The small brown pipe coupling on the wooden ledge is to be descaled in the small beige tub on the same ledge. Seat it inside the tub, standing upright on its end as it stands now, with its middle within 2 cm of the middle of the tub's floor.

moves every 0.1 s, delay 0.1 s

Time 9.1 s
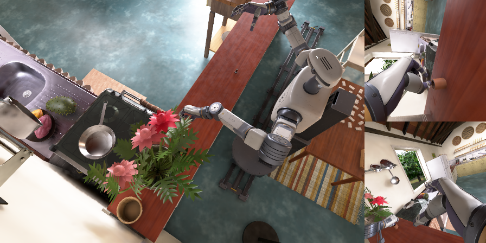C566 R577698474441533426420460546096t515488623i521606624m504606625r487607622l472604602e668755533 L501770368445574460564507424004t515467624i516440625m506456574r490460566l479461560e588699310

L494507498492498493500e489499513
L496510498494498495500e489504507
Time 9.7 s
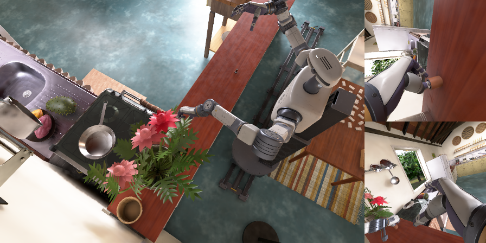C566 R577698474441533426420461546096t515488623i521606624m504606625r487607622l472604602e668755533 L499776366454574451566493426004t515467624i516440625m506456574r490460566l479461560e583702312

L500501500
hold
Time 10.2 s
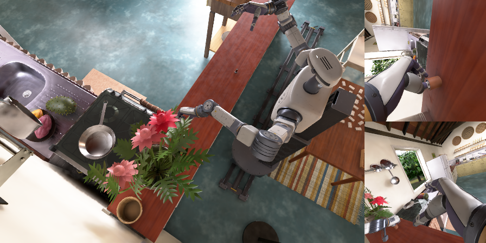C566 R577698474441533426420460546096t515488623i521606624m504606625r487607622l472604602e668755533 L499776366454574451566493426004t514467624i516440625m506456574r490460566l479461560e583702312

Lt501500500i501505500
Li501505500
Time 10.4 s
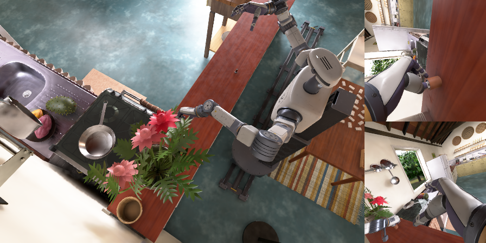C566 R577698474441533426420460546096t515488623i521606624m504606625r487607622l472604602e668755533 L499776366454574451566493426002t514467624i516443625m506456574r490460566l479461560e583702312

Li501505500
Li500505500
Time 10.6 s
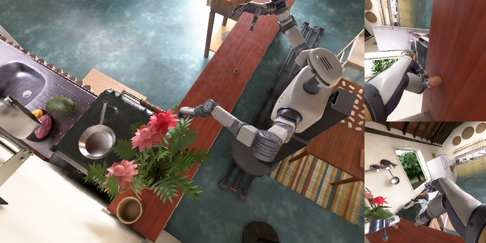C566 R577698474441533426420460546096t515488623i521606624m504606625r487607622l472604602e668755533 L499776366454574451566493426001t514467624i517446626m506456574r490460566l479461560e583702312

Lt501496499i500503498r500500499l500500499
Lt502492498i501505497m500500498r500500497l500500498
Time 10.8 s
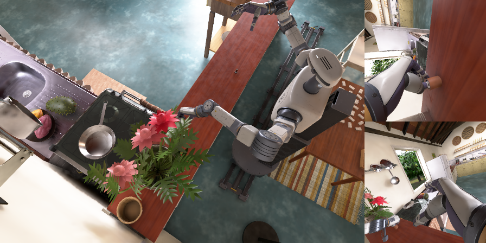C566 R577698474441533426420461546096t515488623i521606624m504606625r487607622l472604602e668755533 L499776366454574451566493426000t514467624i517448626m506456574r490460566l479461560e583702312

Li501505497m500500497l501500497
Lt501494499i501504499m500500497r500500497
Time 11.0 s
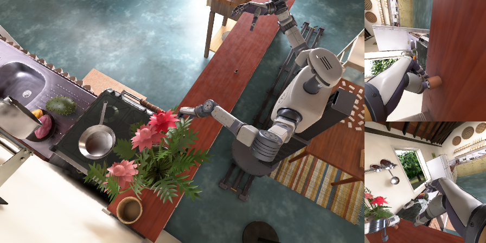C566 R577698474441533426420461546096t515488623i521606624m504606625r487607622l472604602e668755533 L499776366454574451566493426000t515465624i517448624m506456573r490460565l478461559e583702312

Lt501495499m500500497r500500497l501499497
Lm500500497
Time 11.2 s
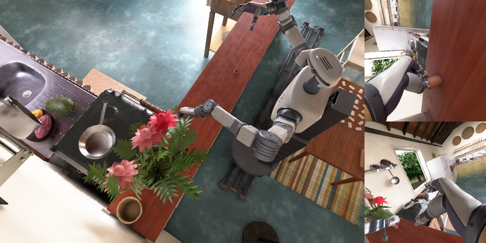C566 R577698474441533426420460546096t515488623i521606624m504606625r487607622l472604602e668755533 L499776366454574451566493426000t514464624i517448625m506456571r490460563l479461557e583702312

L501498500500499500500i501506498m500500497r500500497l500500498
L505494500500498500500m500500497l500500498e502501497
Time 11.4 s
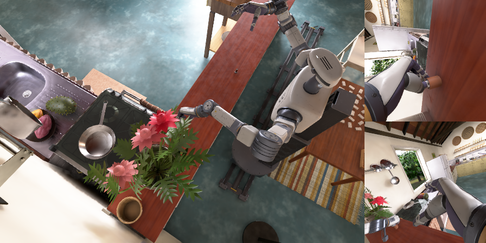C566 R577698474441533426420460546096t515488623i521606624m504606625r487607622l472604602e668755533 L499776366454574452566493426000t514464624i517448625m506456569r490460561l479460555e583702312

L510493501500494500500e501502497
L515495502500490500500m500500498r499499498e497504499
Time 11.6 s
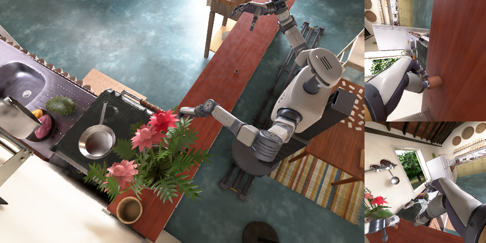C566 R576698474441533426420461546096t515488623i521606624m504606625r487607622l472604602e668755533 L501775366455574451568493427000t515464624i517448625m506456567r491460560l479460554e583703311

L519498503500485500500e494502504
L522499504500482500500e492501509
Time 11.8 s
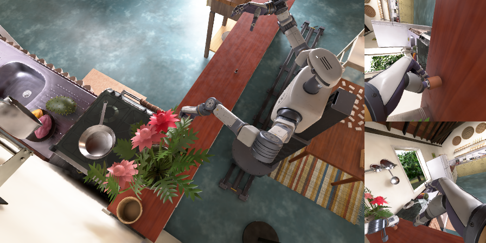C566 R577698474441533426420460546096t515488623i521606624m504606625r487607622l472604602e668755533 L504774367459574447573493432000t515464624i517448625m506456566r490459559l479460554e582703311

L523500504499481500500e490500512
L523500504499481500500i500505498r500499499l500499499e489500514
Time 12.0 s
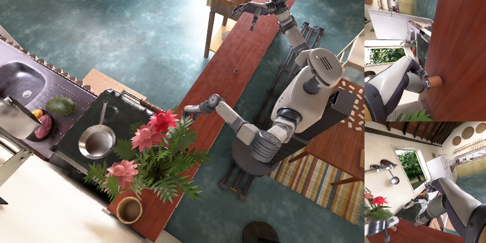C566 R576698474441533426420460546096t515488623i521606624m504606625r487607622l472604602e668755533 L509774367466574443582493442000t515464624i517448625m506456566r490459559l479460553e580703313

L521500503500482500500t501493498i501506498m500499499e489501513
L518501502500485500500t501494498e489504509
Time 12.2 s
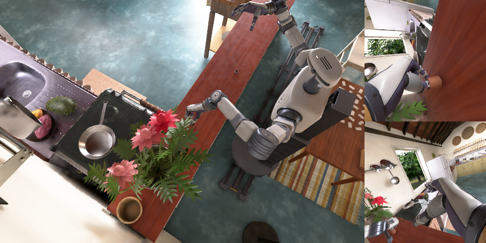C566 R576698474441533426420461546096t515488623i521606624m504606625r487607622l472604602e668755533 L514774368474574438588493454000t515464624i517448625m506456566r490459558l478459553e578704316

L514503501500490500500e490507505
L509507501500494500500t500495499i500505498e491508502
